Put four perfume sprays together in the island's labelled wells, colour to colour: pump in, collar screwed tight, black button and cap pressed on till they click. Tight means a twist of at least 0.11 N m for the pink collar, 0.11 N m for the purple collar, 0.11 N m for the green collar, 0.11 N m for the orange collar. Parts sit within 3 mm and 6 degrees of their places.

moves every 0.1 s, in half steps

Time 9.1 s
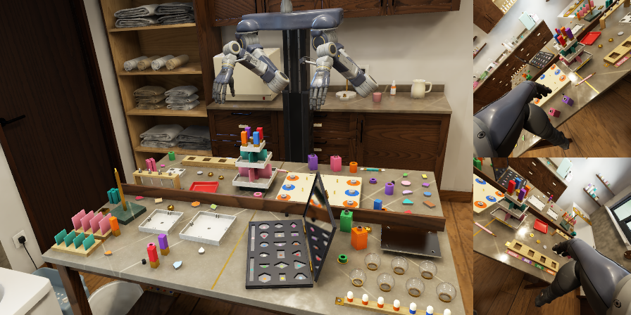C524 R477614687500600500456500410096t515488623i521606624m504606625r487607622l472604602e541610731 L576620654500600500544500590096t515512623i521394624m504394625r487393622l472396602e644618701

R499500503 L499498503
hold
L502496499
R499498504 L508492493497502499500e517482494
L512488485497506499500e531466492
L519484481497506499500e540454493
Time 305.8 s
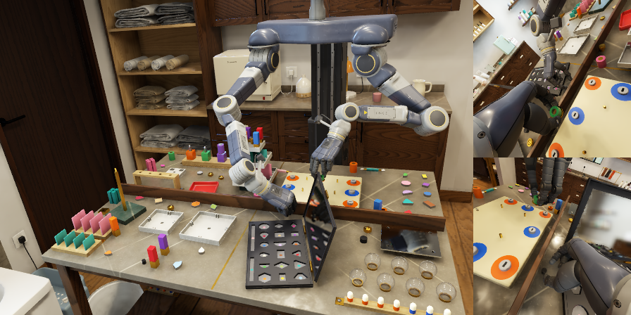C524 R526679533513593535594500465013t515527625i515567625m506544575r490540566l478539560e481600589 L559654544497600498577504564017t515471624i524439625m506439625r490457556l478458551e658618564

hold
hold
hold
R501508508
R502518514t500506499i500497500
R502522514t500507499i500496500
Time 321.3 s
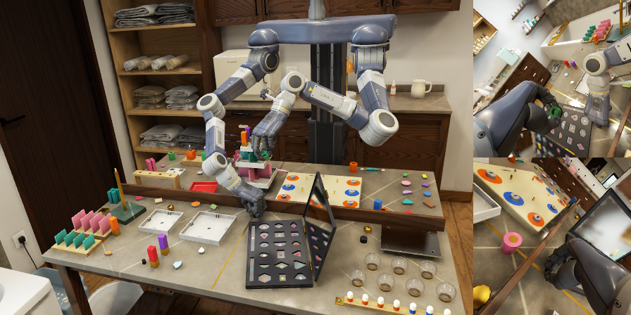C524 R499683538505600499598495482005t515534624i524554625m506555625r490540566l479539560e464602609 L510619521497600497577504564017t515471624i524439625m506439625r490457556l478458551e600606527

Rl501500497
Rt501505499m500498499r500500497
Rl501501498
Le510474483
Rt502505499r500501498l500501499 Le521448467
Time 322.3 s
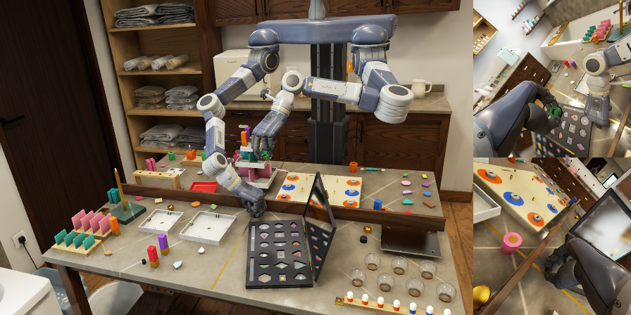C524 R499683538505600500598495482005t515535624i524554625m506555625r490541561l479540555e464602609 L510619521497600497577505564017t515471624i524439625m506439625r490457556l478458551e606584517

Le505418485
Le507436491
hold
hold
Ri499496499l500500499
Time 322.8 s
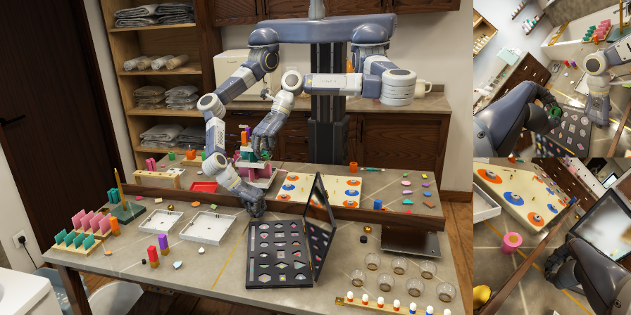C524 R499683538505600499598495482005t515535625i524554625m506555625r490541561l479540555e464602609 L510619521497600497577505564017t515471624i524439625m506439625r490457556l478458551e608572515

L501500502
hold
R501484502t501506498
R502462504
R488448512500506500500r500501499
R468448527500518500500
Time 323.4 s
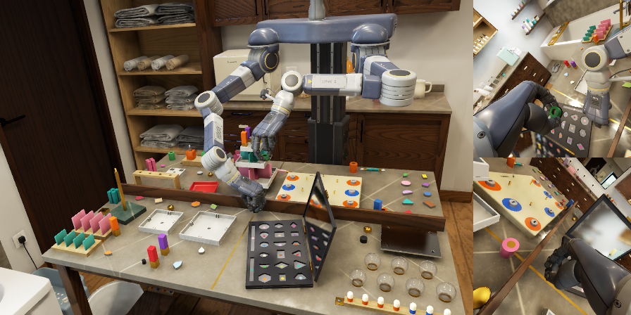C524 R498677538505600499598495481005t515535624i524554626m506555625r490541560l479540555e461599612 L510619521497600497577505564017t515471624i524439625m506439625r490457556l478458551e608572515

R449456539500528500500i499495498l500500499e456478571
R442466547500532500500e460480580 L502498504
R436470549500534500500e469484585 Le500494500
R436470549500536500500e477482584
R438470548500536500500
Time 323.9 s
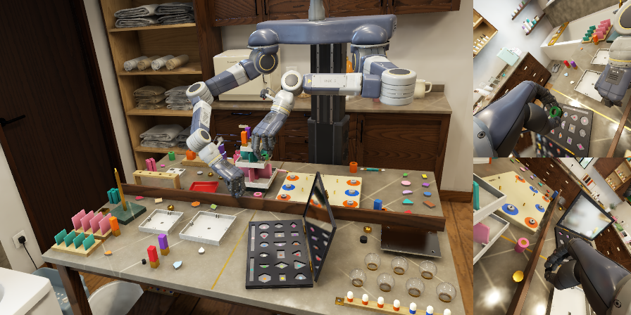C524 R481666550504600498587495452004t515535624i524553625m506555625r490542560l478540554e451594635 L510619521497600497577505564017t515471624i524439625m506439625r490457556l478458551e608571515

R438470548500536500500
R436470549500536500500
R438470548502534499500e497478571
R438470548502534499500e500472565
R438470548501536502500e506476565
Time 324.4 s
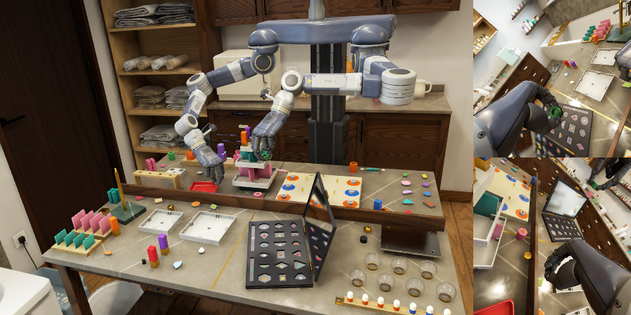C524 R463658563503600497566495425004t515535624i524553625m506555625r490542560l478540554e450589656 L510619521497600497577505564017t515471624i524439625m506439625r490457556l478458551e608571515

R444472543501532502500t503506499r499500499e509482557
R454478535500526500500e507484543
R471486523500518500500
R489492509
hold
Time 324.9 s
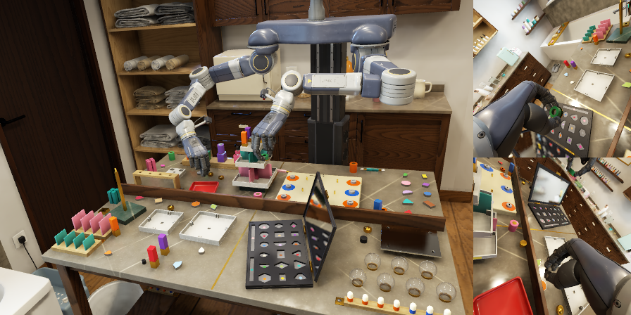C524 R453654571502600496549496413005t516535625i524553625m506555625r490542559l478540554e452585667 L510619521497600497577505564017t515471624i524439625m506439625r490457556l478458551e608571515

hold
R503500501
hold
hold
B497495499
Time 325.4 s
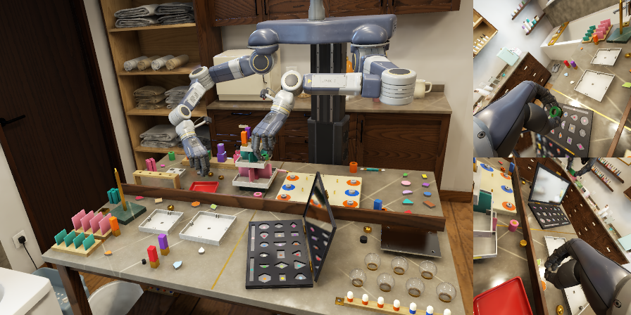C524 R452654571502600496549496413005t516535625i524553625m506555625r490542559l478540554e452585667 L510619521497600497577505564017t515471624i524439625m506439625r490457556l478458551e608571515

B493487496
B488479494
B483471492
B478463490
Rt501506498m500499500 B475457488
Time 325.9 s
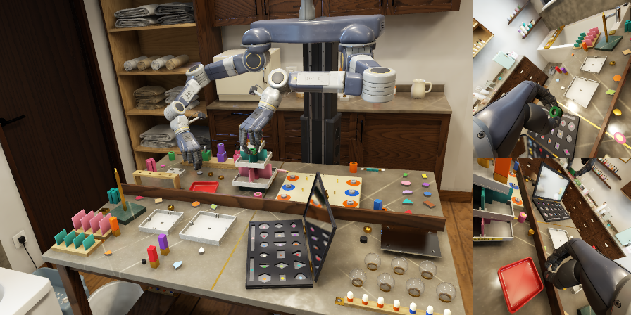C524 R444654587502600497547496412005t516535625i524553625m506555625r490542559l478540554e446585684 L500619535496600497578505562017t515471624i524439625m506439625r490457556l478458551e598571527

B472452486
B469448485
B467445484
B466443484
B465442484
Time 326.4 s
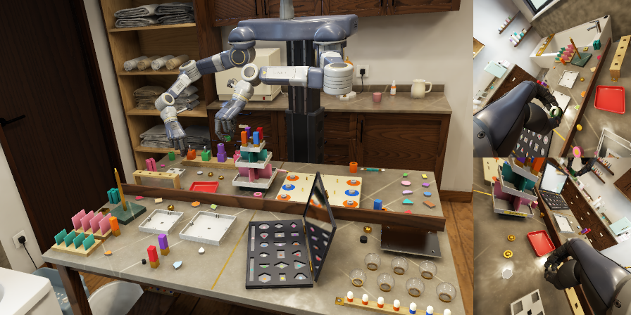C524 R424654629502600496542496409005t515535624i524553625m506556625r490542559l478540554e433585720 L476619573496600497582505557017t515471624i524439625m506439625r490457556l478458551e576571555

B465442484
B466443484
B468446484
B471450485
B474455487
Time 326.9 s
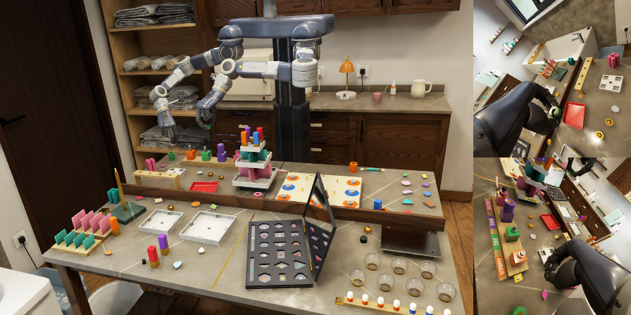C524 R408654665502600496537495407005t515535624i524553625m506556625r490542559l478540554e422585760 L458619607496600497585505552017t515471624i524439625m506439625r490457556l478458551e554571587

B477461489
B481468491
B486476493
B491484496
B495492498
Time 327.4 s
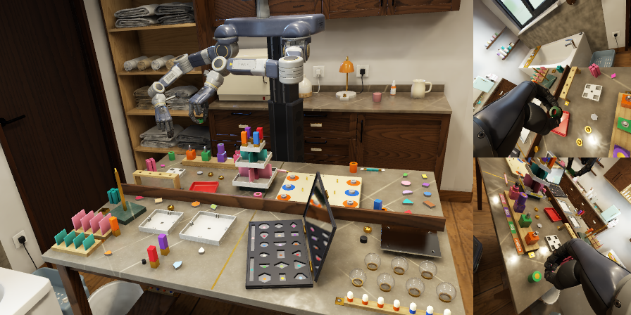C524 R400654687502600496534495406005t515535624i524553625m506556625r490542559l478540554e417585781 L448619628496600497587505550017t515471624i524439625m506439625r490457556l478458551e544571604

hold
hold
hold
hold
R502498506
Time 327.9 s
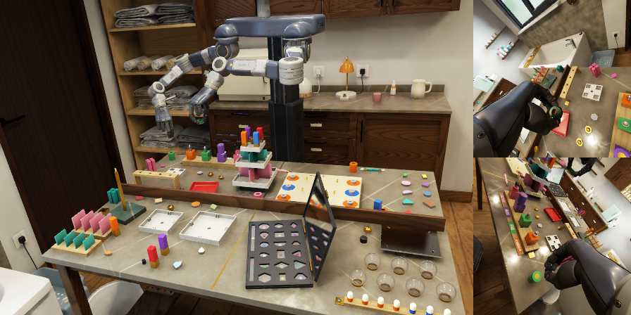C524 R401654687502600496534496406005t515535624i524553625m506556625r490542559l478540554e417585782 L448619627496600498587504550017t515471624i524439625m506439625r490457556l478458551e544571604

hold
hold
Lt502485496i499511496
hold
hold
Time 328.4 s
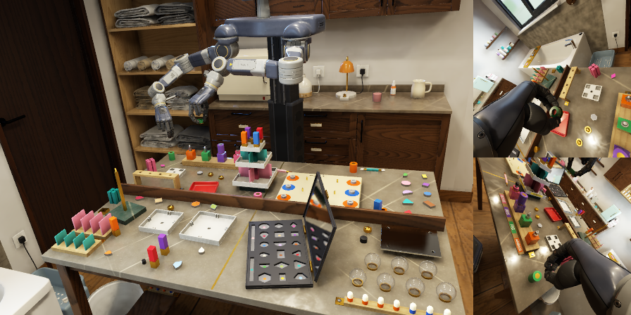C524 R401654687502600496534496406005t515535624i524553625m506556625r490542559l478540554e417585782 L448619627496600498587505550017t515471624i525440625m506440625r490457556l478458551e544571605

L502508511500492500500
L500522526500478500500
L500530536500468500500
L499534539500464500500
L500538540500462500500e438518526
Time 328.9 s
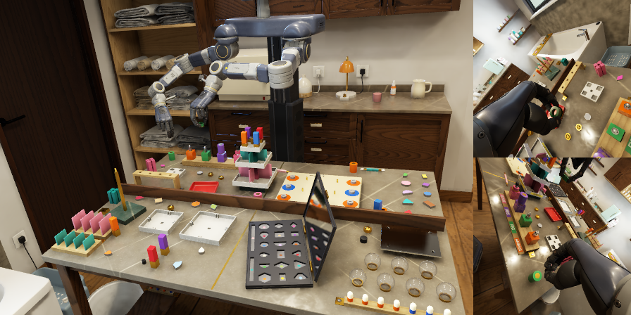C524 R401654687502600496534496406005t515535624i524553625m506556625r490542559l478540554e417585782 L448626635497600497572504569017t515471624i525440625m506440625r490457556l478458551e534575608

L500538540500462500500
L500536540500462500500
L500536540500462500500
L500536540500464500500t503484496m500506498
L500536540500464500500e446524545
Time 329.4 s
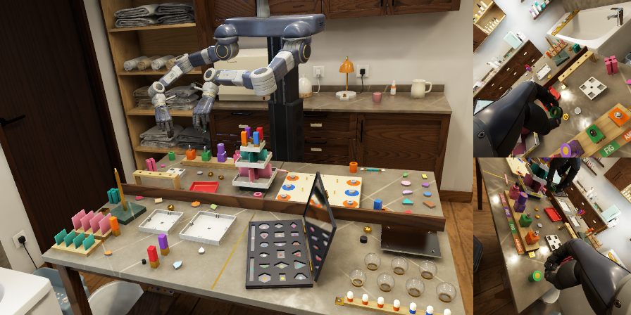C524 R401654687502600496534496406005t515535624i524553625m506556625r490542559l478540554e417585782 L447636645498600496546504589017t515471624i525440625m506440625r490457556l478458551e518582618

L500536540500462500500
L500538540500462500500
L500538540500464500500
L500536540500464500500
L500538533500468500500
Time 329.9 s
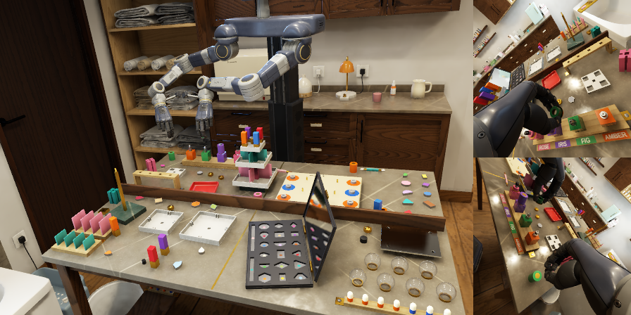C524 R401654687502600496534496406005t515535624i524553625m506556625r490542559l478540554e417585782 L446647657500600496509504599017t516472625i525440625m506440625r490457556l478458551e506591632

L501540523500476500500
L502530513501486502500e490512521
hold
L503500501
hold
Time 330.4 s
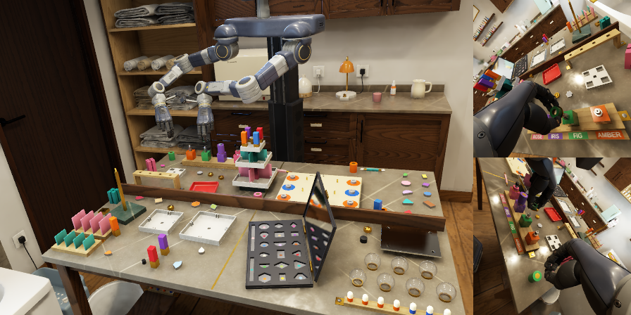C524 R401654687502600496534496406005t515535624i524553625m506556625r490542559l478540554e417585782 L446652660500600496500504600017t516472625i525440625m506440625r490457556l478458551e503594637

hold
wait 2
L504498499
hold
Lt501483495
hold
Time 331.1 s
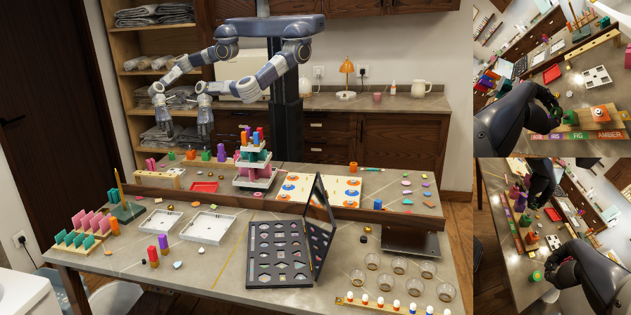C524 R401654687502600496534496406005t515535624i524553625m506556625r490542559l478540554e417585782 L446652660500600496500504600017t516472625i525440625m506440625r490457556l478458551e503594637

L503498501
L503502501
L502514499502500496500
L501524497504500495500
L501528497504500495500
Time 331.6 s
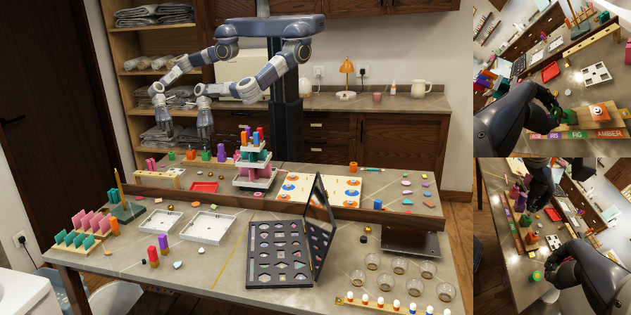C524 R401654687502600496534496406005t515535624i524553625m506556625r490542559l478540554e417585782 L446655659502600498501502600017t515471625i525440625m506440625r490457556l478458551e504595638

L502528499
L503528501502500499500
L504526499
L503516501
L503504501
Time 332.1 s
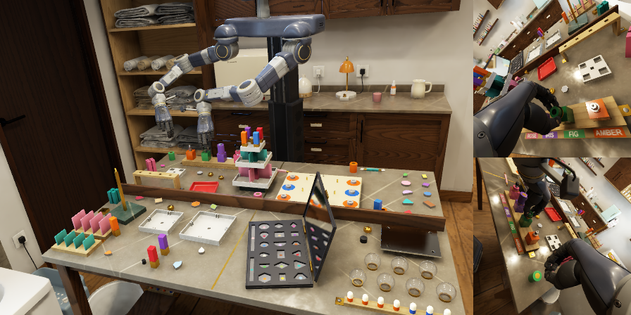C524 R401654687502600496534496406005t515535624i524553625m506556625r490542559l478540554e417585782 L446662659504600499501501600017t515471625i525440625m506440625r490457556l478458551e504598639

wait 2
L504500499
L504504499
L504506499
L503506501
L503508501
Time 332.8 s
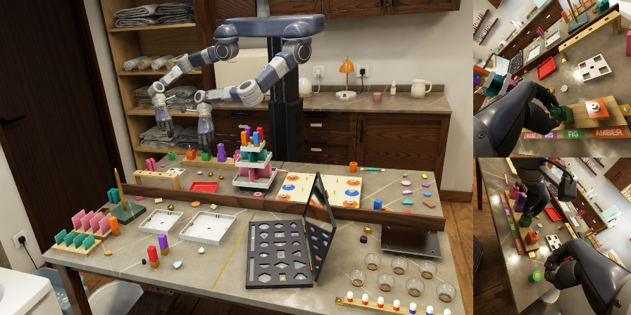C524 R401654687502600496534496406005t515535624i524553625m506556625r490542559l478540554e417585782 L446664659504600499500501600017t515471625i525440625m506440625r490457556l478458551e504599639

L503508501500508500500
L502504499500546500500e515486469
L502500499500586500500
L502500499501604502500e549468425
L503500501501608502500
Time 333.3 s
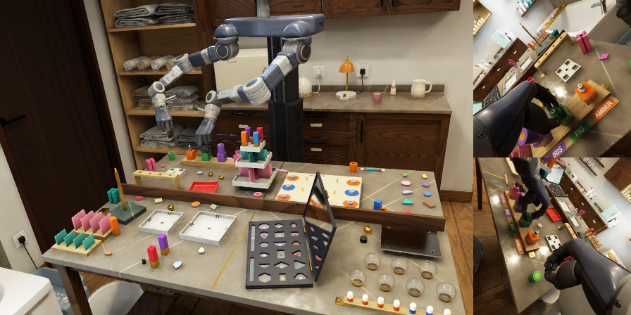C524 R401654687502600496534496406005t515535624i524553625m506556625r490542559l478540554e417585782 L445665659502600497560501580016t515471625i525440625m506440625r490457556l478458551e511595628

L503500501500608500500e559454429
L501500502500608500500e555446438
L502502503500608500500e547436448
L504502502501602502500
L503500501501564502500
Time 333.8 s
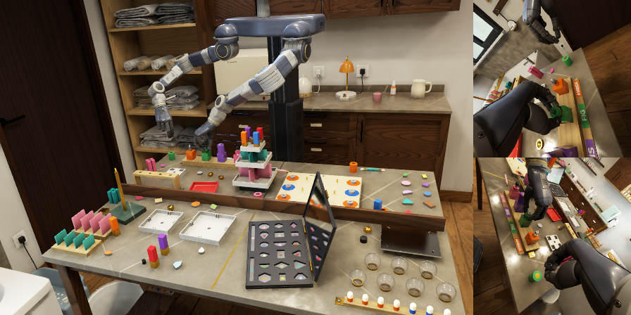C524 R401654687502600496534496406005t515535624i524553625m506556625r490542559l478540554e417585782 L445665660499600496600501495016t516471625i525440625m506440625r490457556l478458551e524579613

L502500499
hold
hold
hold
Le512522497
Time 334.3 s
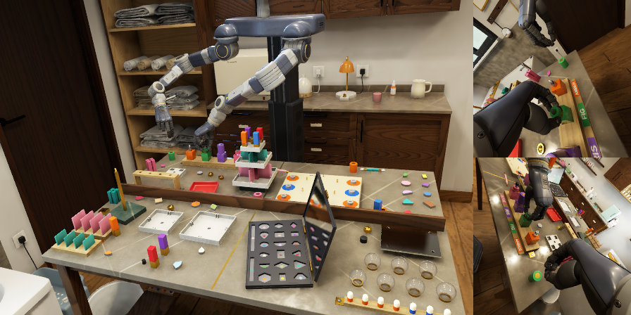C524 R401654687502600496534496406005t515535624i524553625m506556625r490542559l478540554e417585782 L445665660499600496600501492016t516471625i525440625m506440625r490457556l478458551e524577612

Le531558496
Le543578500
Le542582509
Le540580517
Le538582525
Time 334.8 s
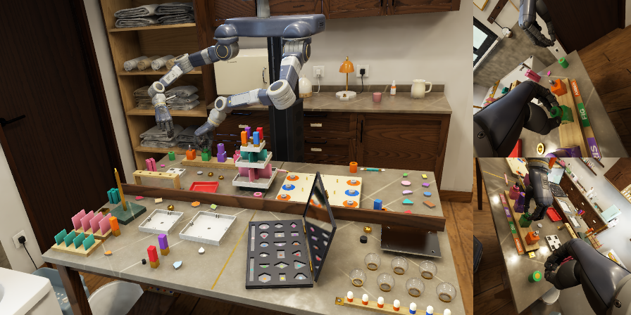C524 R401653687502600496534496406005t515535624i524553625m506556625r490542559l478540554e417585782 L445665660499600497600501492016t516471625i525440625m506440625r490457556l478458551e535596614

Rm500498499 Le535580532
Le532578539
Le529576548
L500498500e523572554
Le519566559
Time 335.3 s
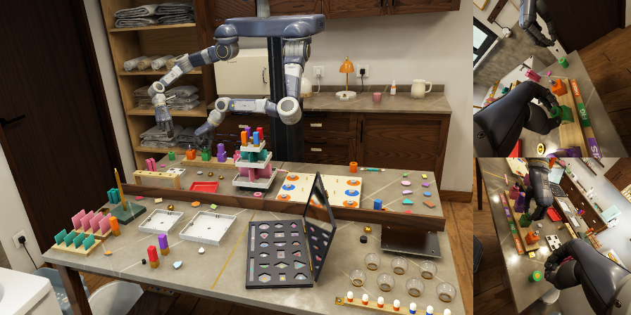C524 R401654687502600496534496406005t515535624i524553625m506555625r490542559l478540554e417585782 L445665659499600497600501492016t516471625i525440625m506440625r490457556l478458551e543617625

Le517560563
Le514552565
L503500501e508538552
hold
hold
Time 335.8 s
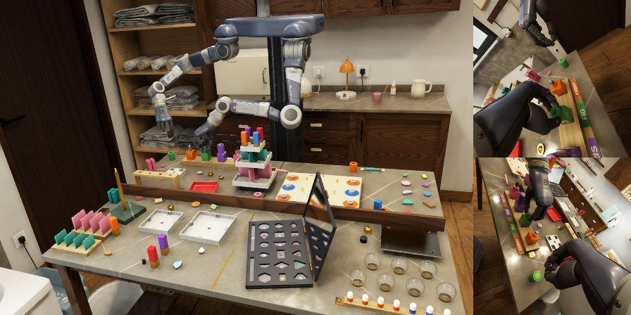C524 R401654687502600496534496406005t515535624i524553625m506555625r490542559l478540554e417585782 L445665660499600496600501492016t516472625i525440625m506440625r490457556l478458551e546629639

hold
L506498501t501489497i498507498m500503498
Lt500497500i499502500m500501500
L504498502501502502500t500501500i500499500m500499500
L504498502501496502500t500502500i500498500m500498500
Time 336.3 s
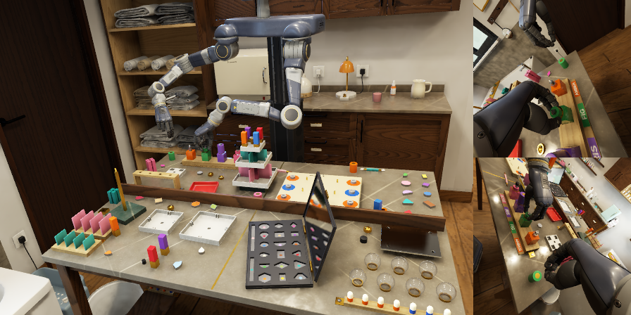C524 R401654687502600496534496406005t515535624i524553625m506555625r490542559l478540554e417585782 L446665660498600497600501492020t516473625i525438625m506439626r490457556l478458551e547629639

L503500501500460500500t500503500i500497500m500496500
L501500502500422500500t500505500i500494500m500493500r500500501l500500501
L501498502500404500500t500505500i500493500m500491500r500501502l500501503
L501498502500400500500t500502500m500494500r500502506l501503504e443498530
L502498499500400500500i499497500r500501504l501501504
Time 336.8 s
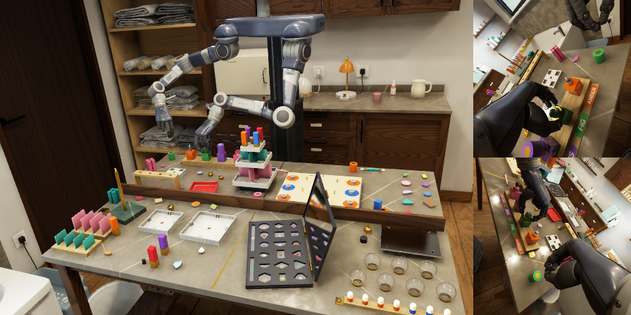C524 R401654687502600496534496406005t515535624i524553625m506555625r490542559l478540554e417585782 L446665660501600497578500563033t515478625i525431625m506430625r490459560l478460554e539632648

L501498497500402500500
L502498499500402500500r500500502l500500502
L502498499499402498500t500493500i500505500m500504500r500501505l500501504
L501498502499402498500m500505500
L501498502500408500500t500493500i500505500m500505500e425458539
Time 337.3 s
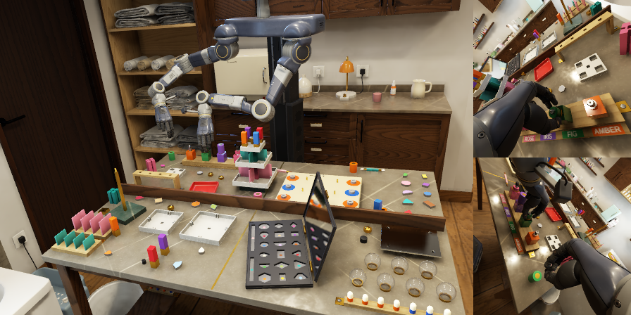C524 R401654687502600496534496406005t515535624i524553625m506555625r490542559l478540554e417585782 L445665659504600499506500600025t515473625i524434626m506433625r490460565l478461558e518625659

L503498501500442500500t500494499i500506500m500505500
Lt500494499i500505500m500505500
L504498499t500499500i500506500m500501500
L504498499500508500500t500495499i499502499m500503499
L503500501498546501500t501488496i499504498m500505497r500500498l501500499
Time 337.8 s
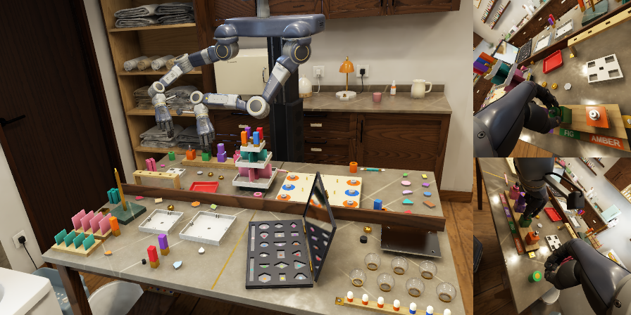C524 R401654687502600496534496406005t515535624i524553625m506555625r490542559l478540554e417585782 L446665659504600500482501598019t515471625i524439626m506436626r490460566l478461559e512622661

L503500501499588503500t502481494i498506497m500508496r500500497l501499497
L504498499501606502500t501481493i499508497m500509496
L506498501500608500500t500483494r500500497e588532452
L504500502498610501500t500484495m500510496r500500497l500500498
L502500503500610500500l500500498
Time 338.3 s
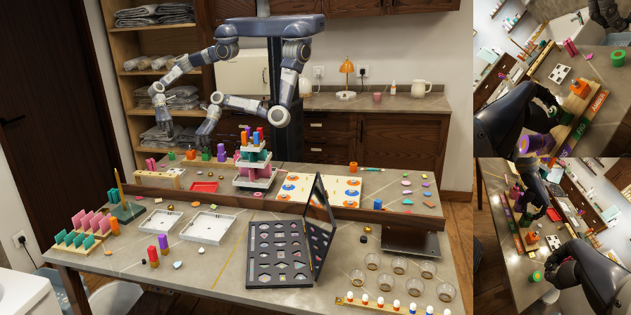C524 R401654687502600496534496406005t515535624i524553625m506555625r490542559l478540554e417585782 L446665660502600497576501565016t516468624i524439625m506435626r491460561l479460555e534631650

L504498502500608500500r500500497l500500498e573508469
L504498502499608503500l500499498
L504500499501608502500r499500497l500499498
L503500498500606500500
L503500498500602500500r500499498l500499498
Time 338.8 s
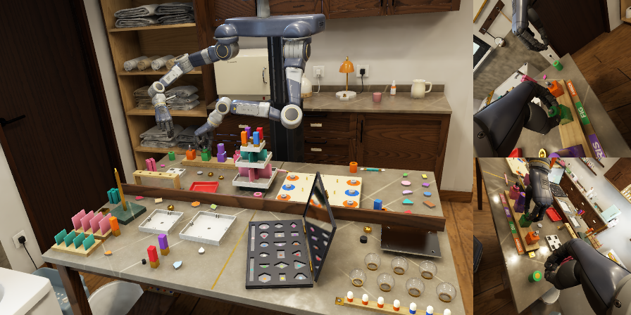C524 R401654687502600496534496406005t515535624i524553625m506555625r490542559l478540554e417585782 L446665660498600496598501480016t516468624i524439625m506435626r490460558l478459553e546628638

L505500497502600499500
L505500497502600499500
L502500496502602499500i498507498r500499499
L501498497500606500500
L501498497500608500500
